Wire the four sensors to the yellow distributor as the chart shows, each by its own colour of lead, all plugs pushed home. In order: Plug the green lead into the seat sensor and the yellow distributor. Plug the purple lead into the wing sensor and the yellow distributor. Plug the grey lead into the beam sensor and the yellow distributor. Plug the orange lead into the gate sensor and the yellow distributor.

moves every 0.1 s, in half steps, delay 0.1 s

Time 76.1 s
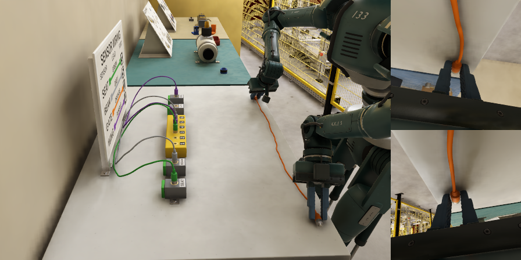C527 R567640603486574565403501478014e586564633 L575639409492574433599500488015e600558386

R491504500499498502500
L496502500
R494492499 L495490502
R492476498 L491474505
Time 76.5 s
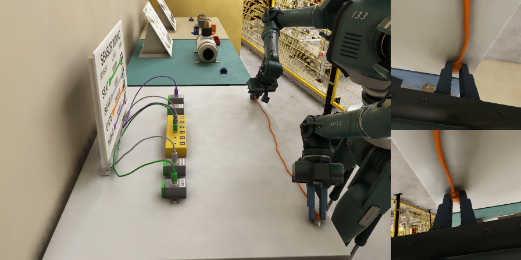C527 R567640603485574565403501477013e585564633 L575639410492574433599500488014e600558386

R490458498494504504500 L490456508505496504500
R486446498489510506500 L483442512510492507500
R471434496482516511500 L469430514516486512500
R459426494475522515500 L454422518523480517500
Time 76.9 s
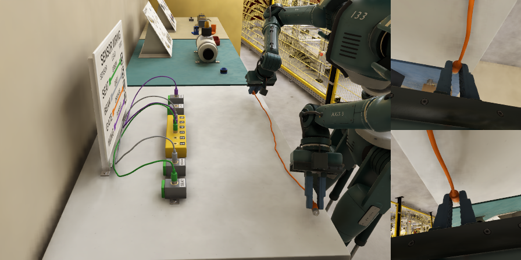C527 R564632602485577562402497480013e588560636 L572631411492577436600503491013e603555385

R446418493469526519500 L442416522528476520500
R435414492467526520500 L431414525530476521500
R425418492470524517500 L419416527528478520500
R416424490474520514500e495468497 L411422525525480518500e476468509
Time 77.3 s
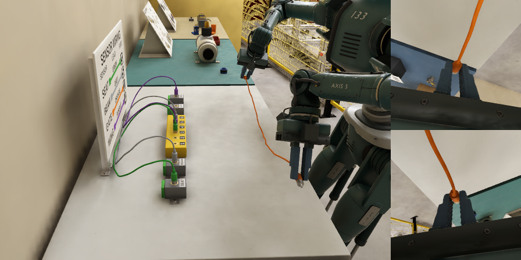C527 R553615601484587547402482500013e596553641 L560613416490587451598517510013e608549383

R408430489478518514500 L405430524521482516500e462466516
R406432490480518515500 L401436525519484515500
R402440488479516512500 L396440525519484515500
R399444489479516512500 L392446523520484514500
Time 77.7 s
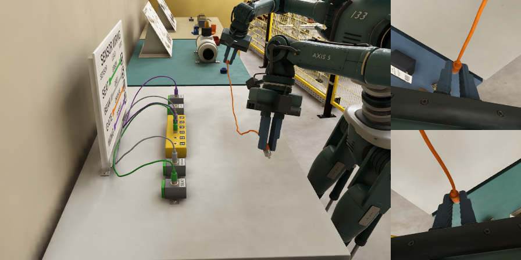C527 R534600599481592535405473519013e592547639 L541598422485592465593525527013e600543386

R394450491478516514500 L391454522520484514500
R390458491478516514500e456482466 L386460522519484515500
R386470494477518516500 L383472521520484518500
R381480496476520518500 L378482516524482520500e448496542
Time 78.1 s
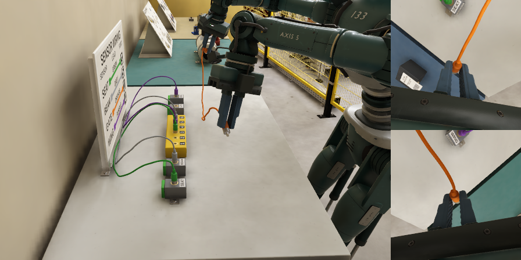C527 R512589597476595522411470535013e583544632 L517587427479595477586529542013e588539394

R377488499475522517500 L378490512525480518500e448500546
R377492500475522517500 L377492509525480518500e442504555
R378494501474522519500 L376496511524480520500e444508560
R383496501471524520500 L382498516527478523500
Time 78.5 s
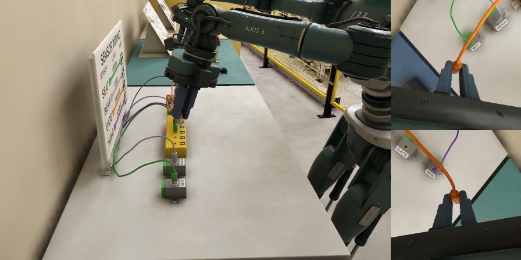C527 R486586596468594509422468554013e572544622 L491584430470595491575530559013e576539405

R407502492468526521500 L406502532529474522500
R435508479468528521500 L430508551531474523500
R457518454468526521500 L450518580530474525500
R469526428468526521500 L464528602529476522500
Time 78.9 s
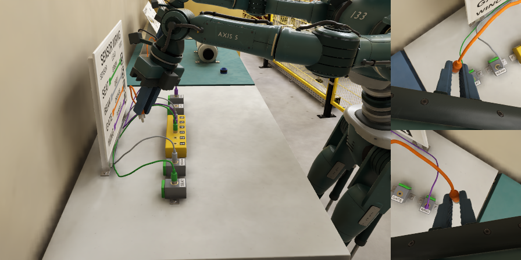C527 R466586595455589496439473574013e564547612 L471583438456590504559525577013e567542415

R479534416469524519500 L474536614528476520500
R489538414467524518500e505532504 L482540615528476520500e490524522
R505544418467524518500e509534513 L495544612528476521500e491526511
R519548425470524517500e515532520 L511546606528478521500e497530512
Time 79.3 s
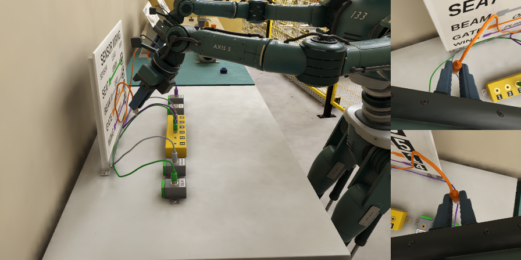C527 R461592578441579486458484589013e564554612 L464590461441580512540515590013e564548420

R530548435471522515500e520538523 L525550598528480520500
R540550446474518512500e522540523 L537552583526482516500
R553552463483510508500 L548552558516488509500
R562552480 L557550533
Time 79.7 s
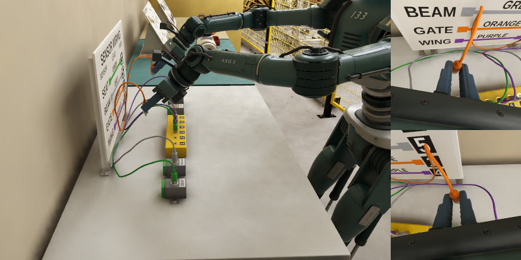C527 R466603564429568482474498597013e567561616 L469601481428568517525502597013e564556421

R565544493 L562544513
R564538499 L562538504
R555536501 L552536502
R541540501 L539538502e509512489
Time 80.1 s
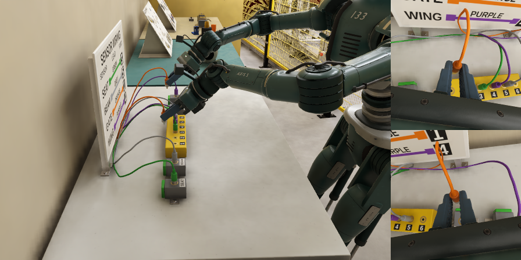C527 R480612561428567481475500597013e574567623 L482610486427566517523500597013e567562417

R523540502 L523540502e506514496
R511540501 L512536499
R504532502 L505532498
R502524501 L501524498
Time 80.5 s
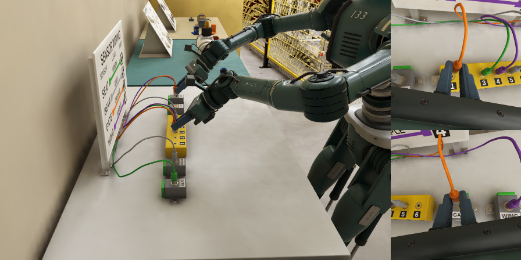C527 R486621561428567481475501597013e578570625 L488619486427566517523500597013e568566416

R502514501 L499514502
hold
L500500500
hold
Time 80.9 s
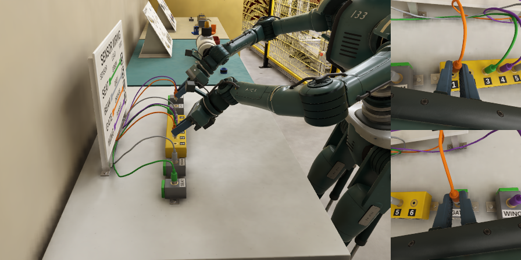C527 R486624561428567481475501597013e578572624 L488622486427566517523500597013e569568416

hold
R498504499 L500504500
R498510499 L502508501
R499512497 L502512501
R498512499 L500512500
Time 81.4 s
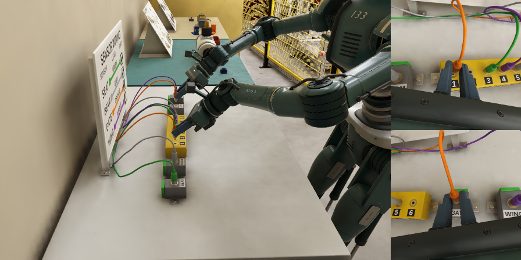C527 R486625561428567481475501597013e578573624 L488623486427566517523500597013e569568416

R500512500 L500512500
R500512500 L500512500
R500512500 L500512500
R500512500 L500512500
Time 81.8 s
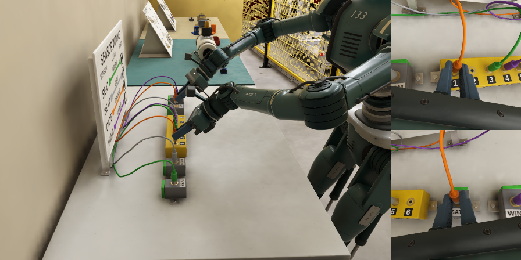C527 R486628561428567481475501597013e578574623 L488626486427566517523500597013e569570417

R502514501e498500499 L502514501
R502518501 L503518499
R502524501 L503524499
R502530501 L503530497
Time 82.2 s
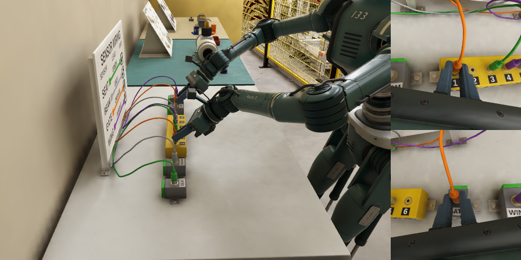C527 R486629561427566481475500597013e578574623 L488627486426565517523500597013e569571417

R502536501 L503536497
R502542501 L503542497
R504534502 L505534498
hold
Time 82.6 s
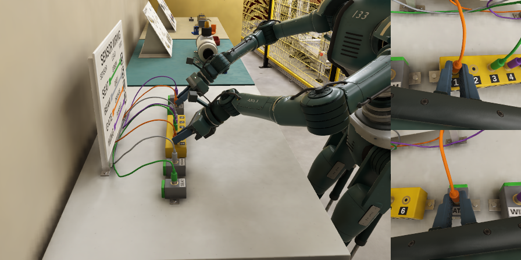C527 R486631561426564481475500597013e578576623 L488629486425563518523500597013e570573417

R502524501 L503524497e497496503
R502514501 L503514497e495488502
R500506500 L501508498
R500500500 L501500498
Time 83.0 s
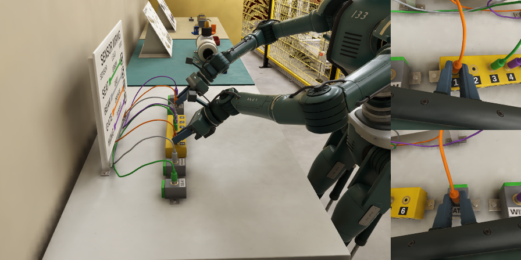C527 R486631561427566481475500597013e578576623 L488629486426565518523500597013e569572417

hold
hold
R500500500500500500512 L501500498498500499513
hold
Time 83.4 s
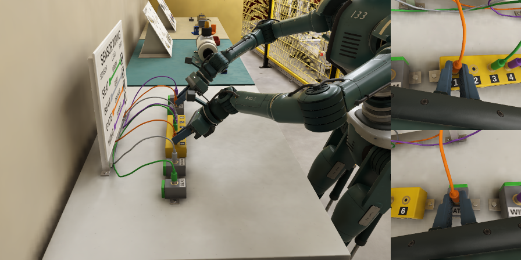C527 R486631561428567481475500597013e578575623 L488629486427566517523500597014e569571417

hold
hold
R502498501 L503498499
R514486504 L514488498
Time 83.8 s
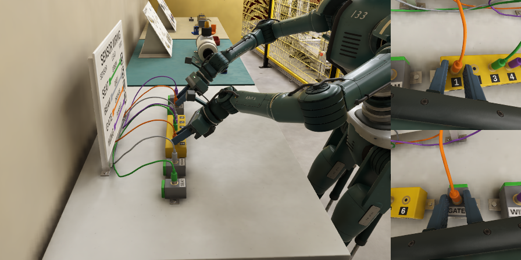C527 R486631561428567481475500597025e578575623 L488629486427566517523501597026e569571417

R527472508 L528474493
R543456511 L544456491
R553446514500500500506 L554444488500500500505
R555440514 L555438486e520466461
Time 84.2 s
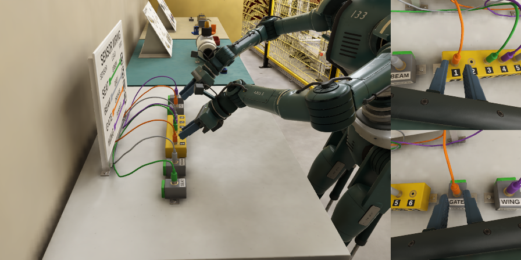C527 R493624563428567481475500597025e581572627 L495622485427566517523500597026e571569413

R551438513500500500519 L552438489500500500519
R545444512 L546444490
R540452509500500500510e523470522 L539450492500500500510
R532460508 L530460492
